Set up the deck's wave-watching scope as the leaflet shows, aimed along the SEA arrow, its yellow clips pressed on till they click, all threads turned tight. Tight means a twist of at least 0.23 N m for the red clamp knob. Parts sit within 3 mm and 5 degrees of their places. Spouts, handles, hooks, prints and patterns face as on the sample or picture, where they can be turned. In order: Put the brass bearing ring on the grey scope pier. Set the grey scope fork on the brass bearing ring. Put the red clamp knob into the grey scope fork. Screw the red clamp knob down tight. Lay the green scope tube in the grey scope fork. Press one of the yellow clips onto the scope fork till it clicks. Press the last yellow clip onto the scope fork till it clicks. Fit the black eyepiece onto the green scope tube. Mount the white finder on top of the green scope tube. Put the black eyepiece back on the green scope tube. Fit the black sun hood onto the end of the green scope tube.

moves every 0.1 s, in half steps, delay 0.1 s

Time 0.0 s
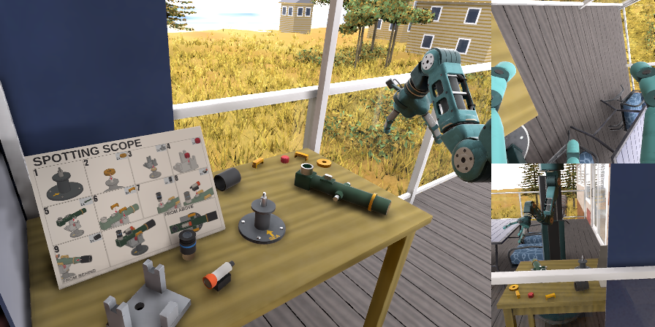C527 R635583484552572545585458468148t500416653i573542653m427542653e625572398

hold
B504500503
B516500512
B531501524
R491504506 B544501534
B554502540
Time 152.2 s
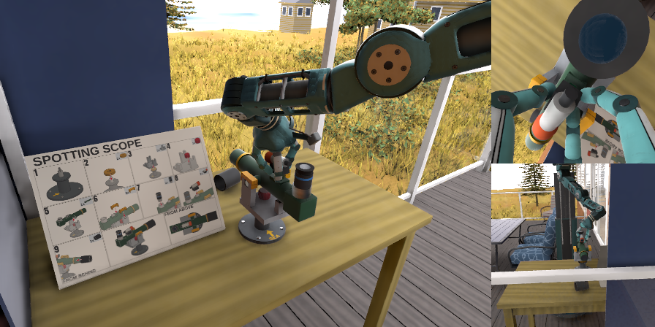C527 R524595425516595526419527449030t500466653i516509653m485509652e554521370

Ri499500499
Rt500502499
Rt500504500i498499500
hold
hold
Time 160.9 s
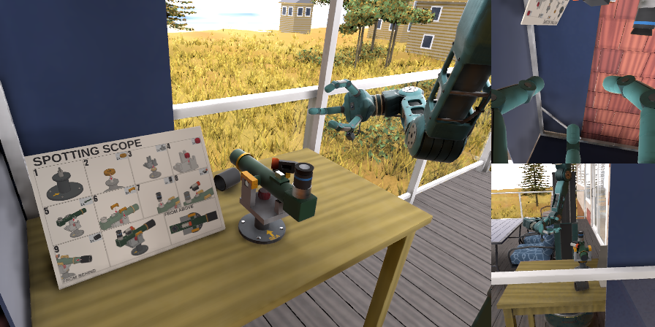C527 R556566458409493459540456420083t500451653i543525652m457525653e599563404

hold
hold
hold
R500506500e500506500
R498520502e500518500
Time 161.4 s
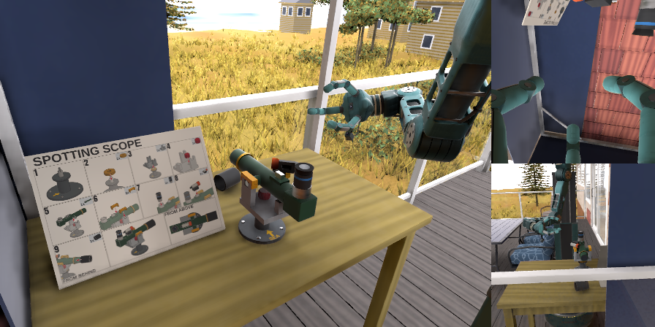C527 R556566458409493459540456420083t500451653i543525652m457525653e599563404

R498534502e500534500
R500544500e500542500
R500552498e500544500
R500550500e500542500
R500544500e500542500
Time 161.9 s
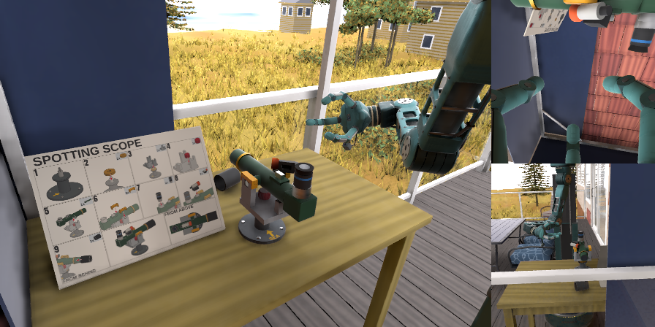C527 R556577458409493459540456420083t500451653i543525652m457525653e599574404

R500540500e500542500
R500542500e500542500
R500542500e500542500
R500542500e500542500
R500540500e500542500
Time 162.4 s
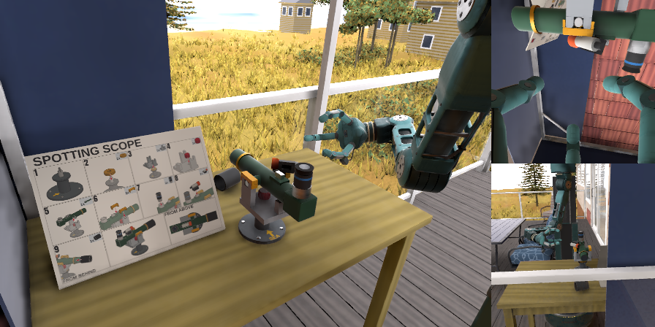C527 R556588458409493459540456420083t500451653i543525652m457525653e599585404

R500540500e500542500
R500540500e500542500
R500542500e500542500
R500542500e500542500
R500534500e500542500
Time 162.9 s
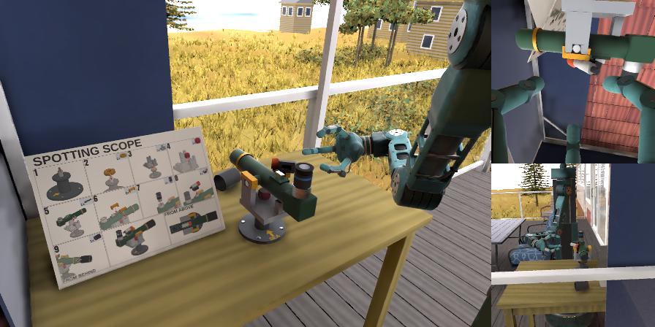C527 R556599458409493459540456420083t500451653i543525652m457525653e599596404

R500522500e500536500
hold
hold
hold
hold
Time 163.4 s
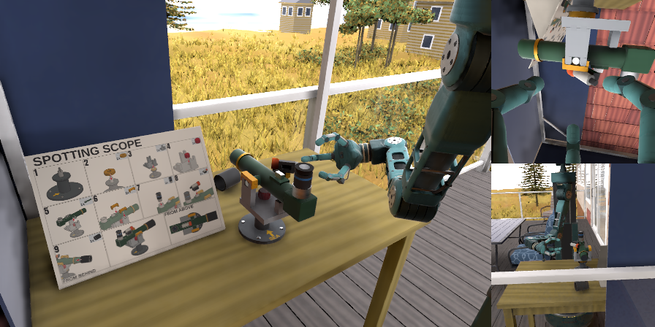C527 R556603459409493459540456420083t500451653i543525652m457525653e599600404

R498502498500500502500
R486502488508494509500
R474502476515488518500
R465502471518486523500
R462502468518486525500
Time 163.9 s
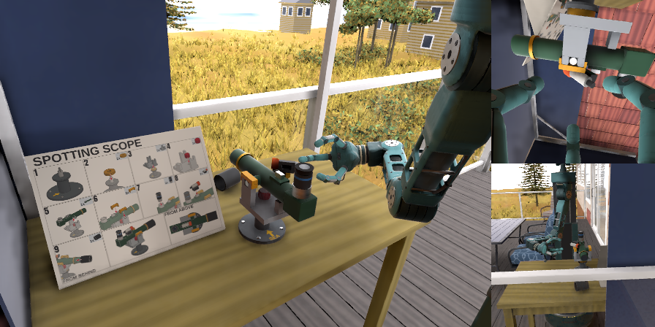C527 R552603455412488453548465419083t500451653i543525652m457525653e597601403

R458500466518488521500
R458498466515490518500
R472498478
hold
R500500500500500500500
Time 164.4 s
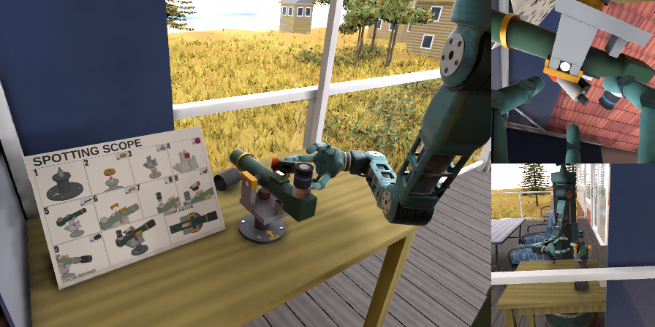C527 R544603448419482444559483421083t500451653i543525652m457525653e594602401

hold
Rt500488500i490494501m509495500
Rt500486500i489494501m512493500
Ri489493500m511493499
hold
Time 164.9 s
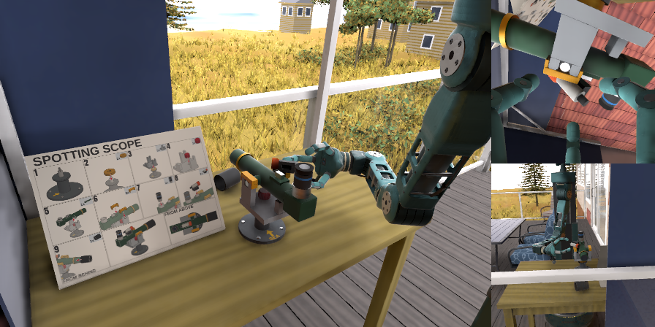C527 R544603448419482444559483421078t500439653i535520653m465520653e594602401

Rm503498500
hold
hold
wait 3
R489496492
R477492483
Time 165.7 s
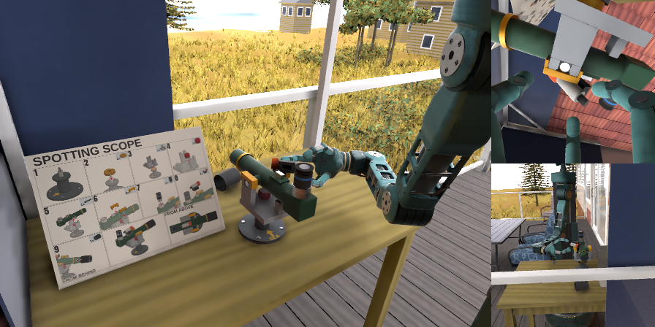C527 R544603448419482444559483421073t500437653i531518653m470517653e594602401

R470492478
R470492478
R471492480498498502500
R475494482
R484496488
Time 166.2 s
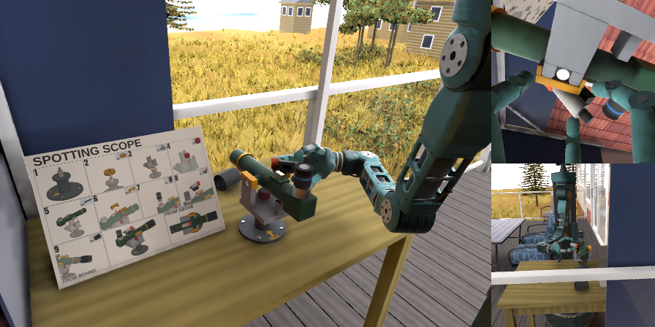C527 R535601442420481443560483422073t500437653i531518653m470517653e592603395

hold
hold
hold
Ri493496501m508496501
hold
Ri492496501m508495501
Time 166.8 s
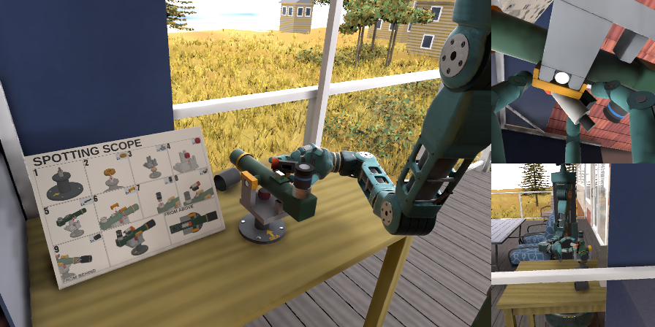C527 R535600441420481443560483422068t500437653i528516653m473516653e592603394

Ri491495500m510494499
Ri491495499
Rm507496499
Ri489494497m510494497
Rm513492494
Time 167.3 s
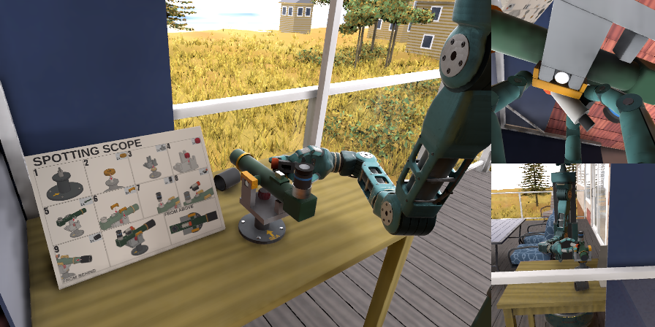C527 R535600441420481443560483422057t500437653i521512654m480511654e592603394

Rm515491493
hold
hold
R505488503
R509474507
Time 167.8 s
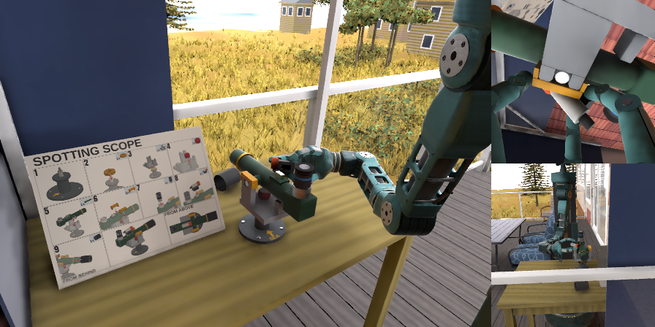C527 R535599442420481443560483422056t500437653i521512655m482510654e592603395

R511466508
R511468506
R507480505
hold
hold
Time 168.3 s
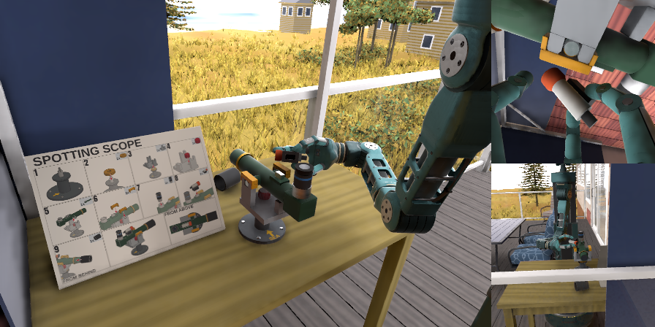C527 R537593443420481443560483422056t500437653i523513656m484509653e593603396

hold
R521492519507506495500
R541486538516512487500
R537486543521516480500
R521492533523518476500
R510498525522518474500
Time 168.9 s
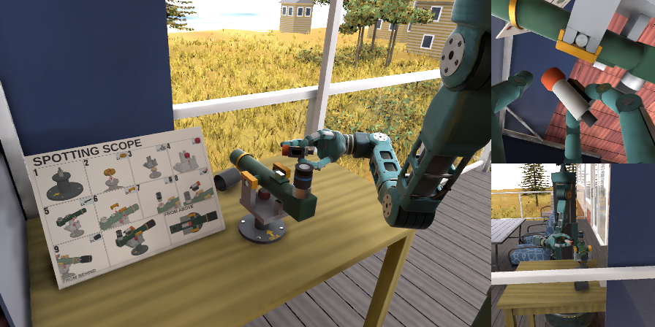C527 R543592449415493448552486416056t500437653i523513656m484509653e594602399

R505502521522518474500
R505508519522518474500
R505514519522518472500
R505518519520518473500
R503520518520518473500
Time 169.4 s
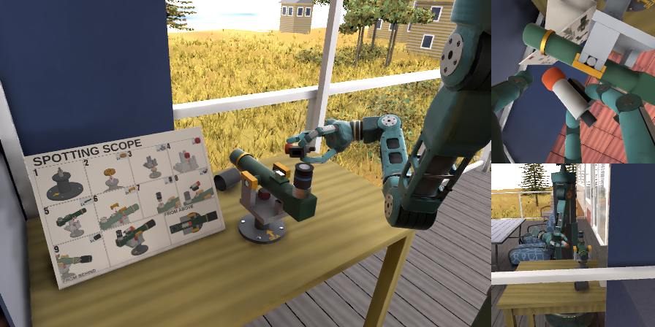C527 R545595457410527467533494406056t500437653i523513656m484509653e595603398

R503522518520520473500
R503526518520518471500
R501530518520518471500
R501532518520518471500
R503532518522518472500
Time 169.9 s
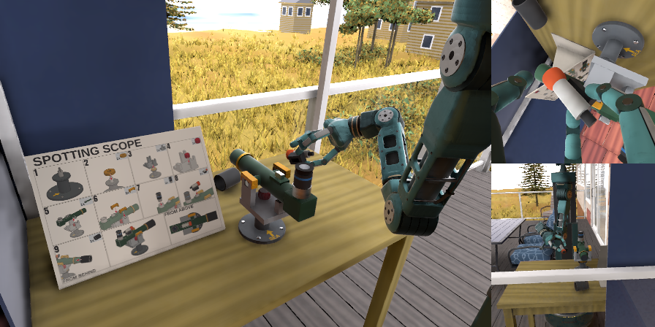C527 R546602462417555489516505401056t500437653i523513656m484509653e593604392

R503534518522516472500
R501536518522516472500
R501536518522516472500
R503534516522518472500
R505532517524518472500
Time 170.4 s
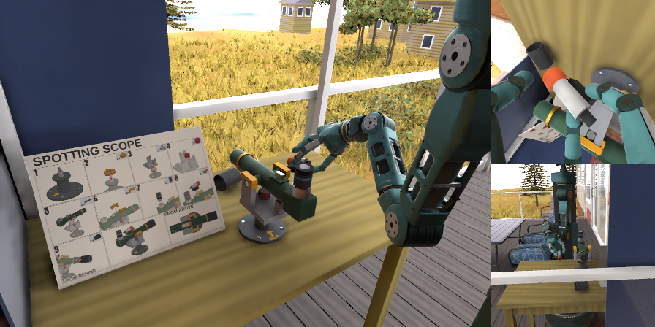C527 R547612468434574514505522403056t500437653i523513656m484509653e591605384

R507532517524516472500
R509532519522516472500
R513530518522516472500
R515528518524514472500
R517528516524514470500
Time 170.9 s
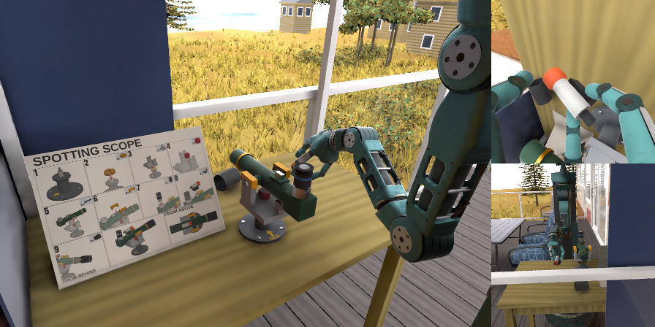C527 R550621473459583538499541409056t500437653i523513656m484509653e592605376

R519526515522514470500
R519524515521512468500
R520526513521510468500
R520528511521510468500
R520532511519508467500
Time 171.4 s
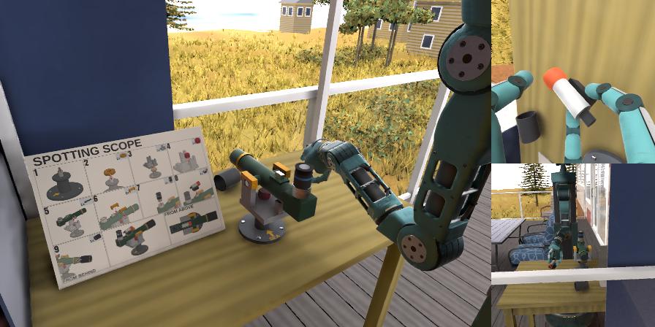C527 R556628478487581557504558419056t500437653i523513656m484509653e594605373

R518546509517508469500
R513556508514506475500
R507540505510502484500
hold
hold
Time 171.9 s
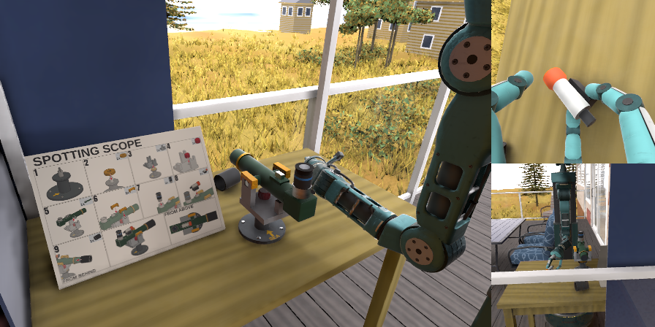C527 R560638480507574567513566426056t500437653i523513656m484509653e595605373

hold
hold
R504512497508500501500
R504526497516500499500
R501528496512500500500
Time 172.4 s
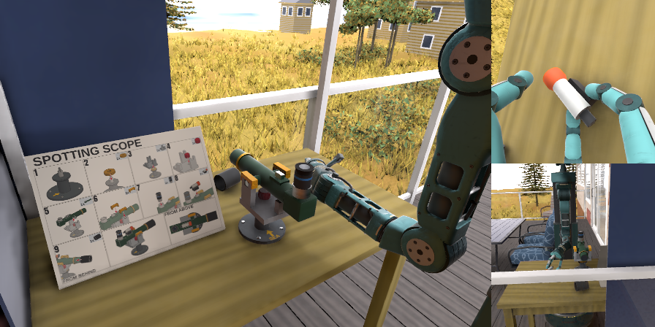C527 R560641480507570571514570430056t500437653i523513656m484509653e596605372

R498518498
R498510500
hold
R500500500
hold
Ri505503500m492505500
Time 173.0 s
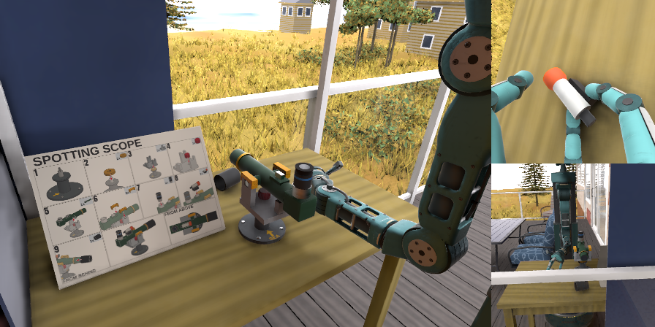C527 R560644480507568573513571431056t500437653i523513656m484509653e595605372

Ri508504500m493504499
Ri510506500
Ri505503499m492505499
Ri500500498m493504500
Ri497498498
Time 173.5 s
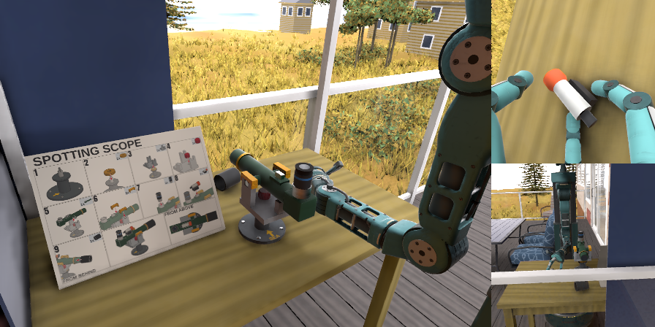C527 R560643480507568573513572431068t500437653i531518656m476514652e595605372

Ri498499498
hold
Rm498501501
hold
Rm497502502
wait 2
R503488504488508504500t500509499i504502499m496502499
R505474507477518510500t500515499
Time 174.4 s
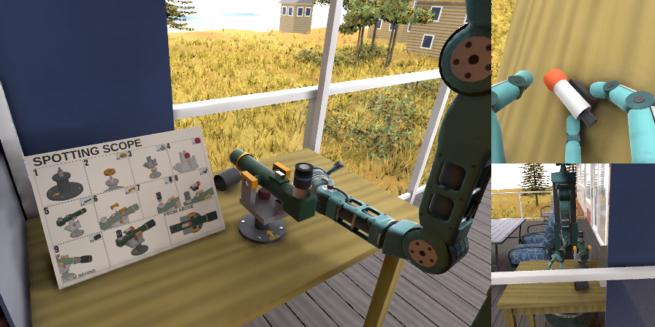C527 R560643480508571570511570429070t500439653i529517653m470517653e595605373

R503474508471522511500t500514500
R503482506469522511500t500512500i501501500
R503488504469520511500t500512500
R503490504469520511500t500503499i495497499m504498499
R503492506469522511500t500512497i483490494m517490494
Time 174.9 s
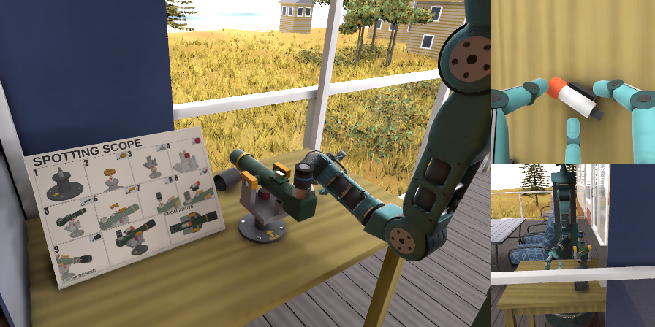C527 R561638480510588547489548413059t500459652i531518652m469518652e589605383

R503492506470522513500t500504500i501500500m499500500
R505496505470522513500t500508499i495497499m506497499
R505498505469522511500t500499502i510506503m491505503
R505500507469520511500m494504502
R505502507471520511500
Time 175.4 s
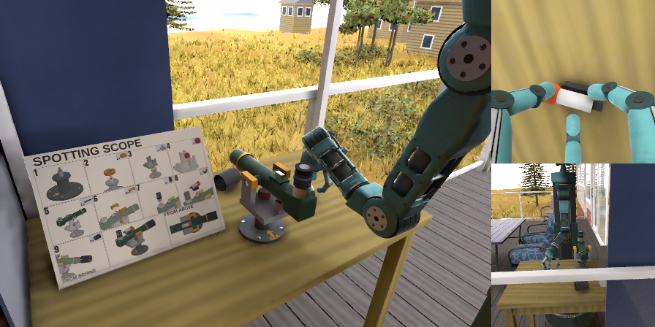C527 R562638481506598519467520408052t500464652i529517652m471517652e582602397

R507504505471522511500t500499500
R505508505471520511500
R505516503481512507500
R502522502
R500516498500502500500
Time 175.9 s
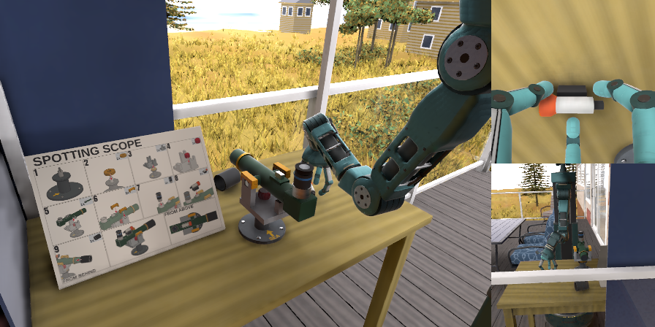C527 R563641482500600499455500411057t500463652i532519652m468518653e580599407

hold
hold
hold
Rt500510500i491495500m506496500
Rt500516501i491495502
R500500500t500516500i490495501
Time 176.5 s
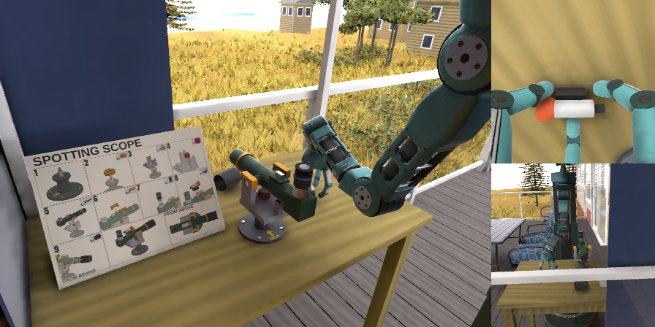C527 R563642481500600500454500411049t500468653i529517653m471517653e580599406

Rt500511500i489494500
Ri491495499
hold
hold
hold
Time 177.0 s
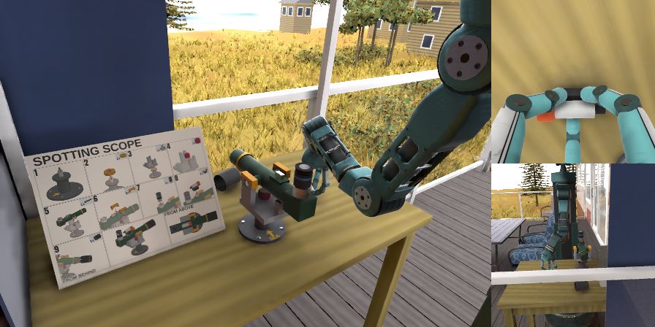C527 R563642481500600500454500411028t500482653i516509653m474515653e580599406

hold
Rm510494500
hold
Rm510494500
Rt500500499i498499499m512493498
Ri497498498m513492496
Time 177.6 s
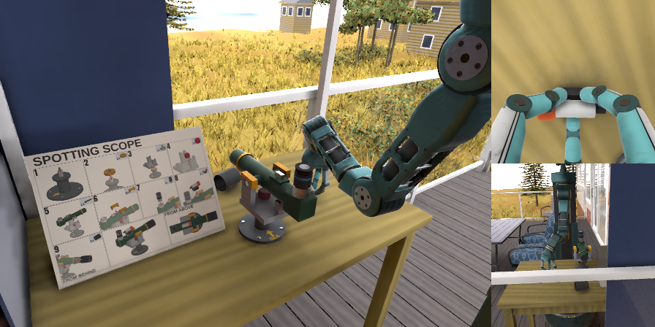C527 R563642481500600500454500411026t500482653i517510653m478513655e580599406

Rt500501498i496498497m513492496
Rt500502498i494497497
Rt500503498i493496496
Rt500504499i491495496
hold
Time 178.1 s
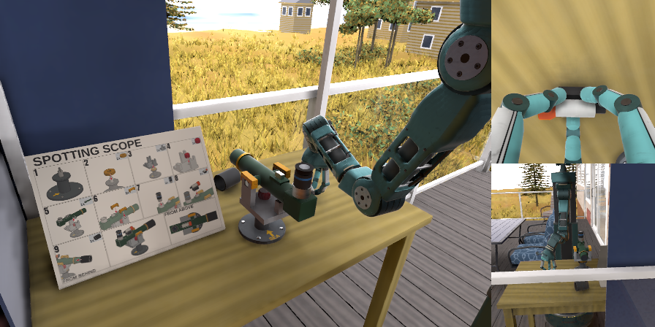C527 R563641481500600500454500411026t500481652i517510653m478513655e580599406

hold
hold
R500466500
R500434500
R500444502
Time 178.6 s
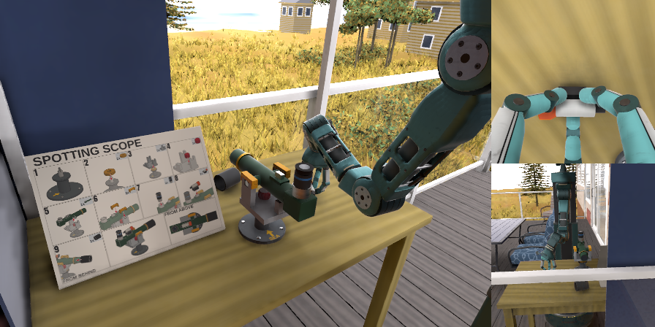C527 R563637482500600500454500411024t500482652i514508652m478513656e579598408

R500478500
hold
hold
R500498500
R500496500
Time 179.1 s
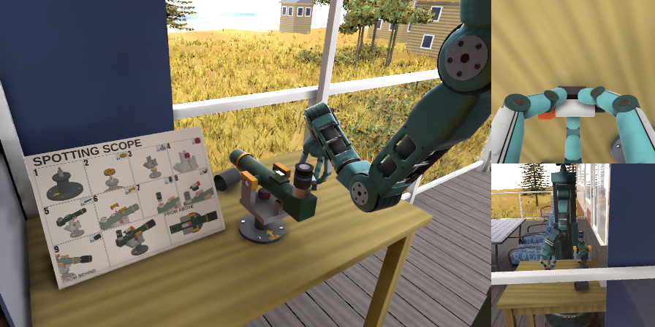C527 R563632481500600500454500411024t500482652i514508652m478513656e579598409

R500496500
hold
hold
R500498500
R500492500e500494500
R500482500e500482500
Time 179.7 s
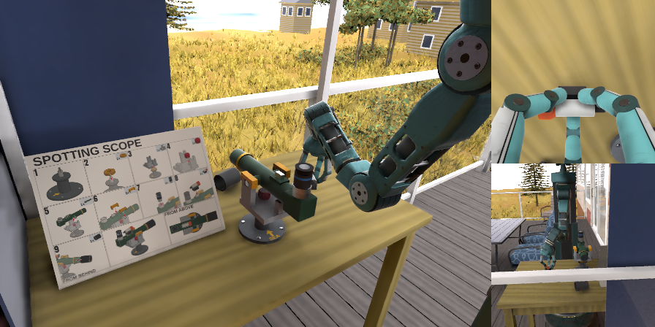C527 R563631481500600500454500411024t500482652i514508652m478513656e579597409

R500468500e500468500
R500456500e500460500
R500446500e498456502
R500450500e500456502
R500454500e500456500
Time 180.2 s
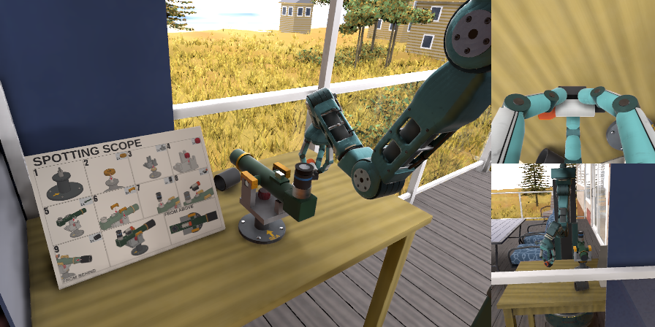C527 R563619482500600500454500411024t500482652i514508652m478513656e578587410

R500458500e500458500
R500458500e500460500
R500462500e500460498
R500458500e500458500
R500458500e500458500
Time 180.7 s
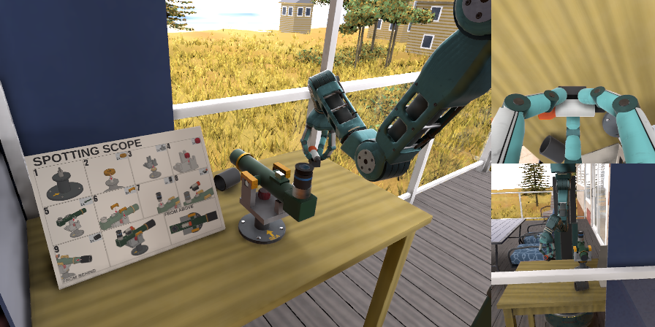C527 R563609482500600500454500411024t500482652i514508652m478513656e578578410

R500458500e500458500
R500458500e500458498
R500458500e500458498
R500460500e500458498
R500466500e501460496
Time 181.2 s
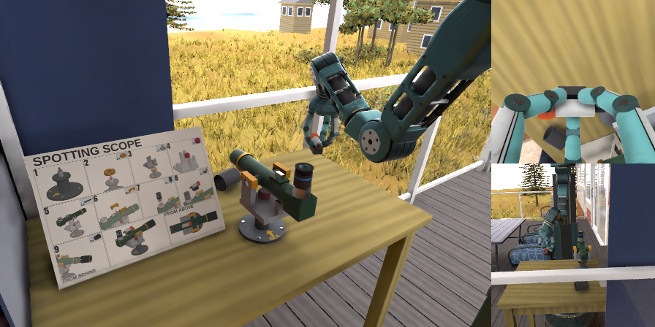C527 R563597482500600500454500411024t500482652i514508652m478513656e578565410

R500476500e501466496
hold
hold
hold
hold
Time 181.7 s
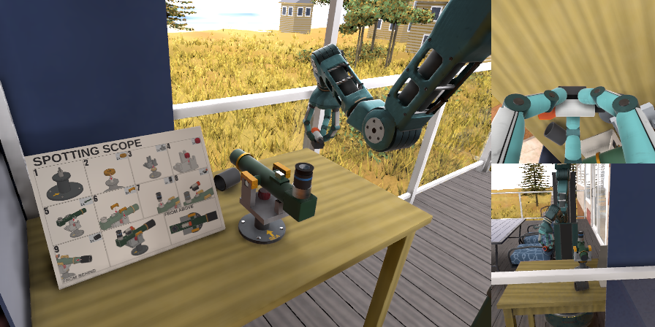C527 R563594482500600500454500411024t500482652i514508652m478513656e579560409

hold
R476490463500490500500
R452482427500480502500
R439480411498476502500
R439478411498476502500
R441476410498476502500
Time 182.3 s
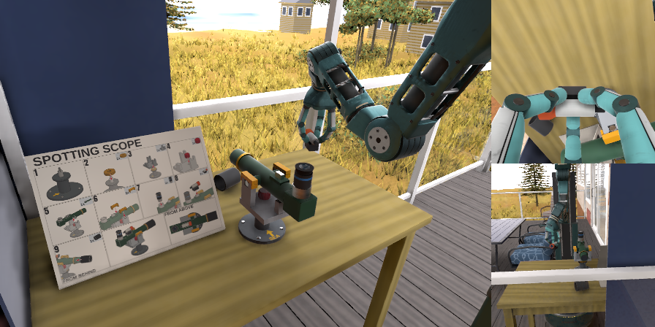C527 R553591467499600500466500406024t500482652i514508652m478513656e578564399

R443478412496476503500
R446480414497476505500
R445482410497476505500
R445480408497474505500
R447482409497474505500
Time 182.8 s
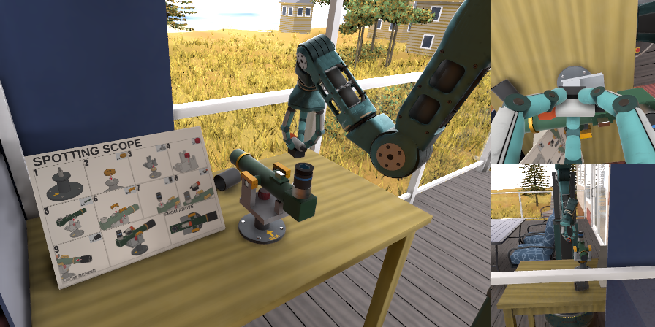C527 R538585444497600499488498401024t500482652i514508652m478513656e577566390

R453498420497476505500
R461514435498478502500
R478514463498486502500
R494506487
hold
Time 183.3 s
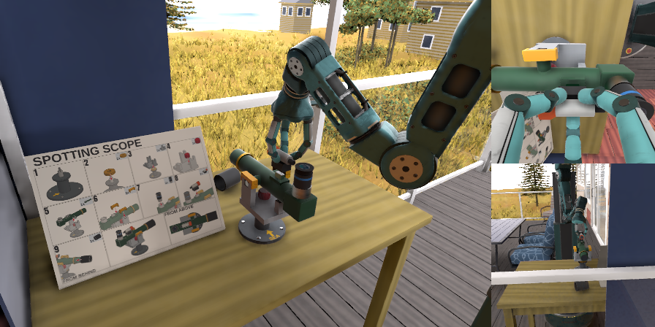C527 R528586427495600497506497400024t500482652i514508652m478513656e579566385

hold
R500500500
hold
R498510500498502502500
R498516500
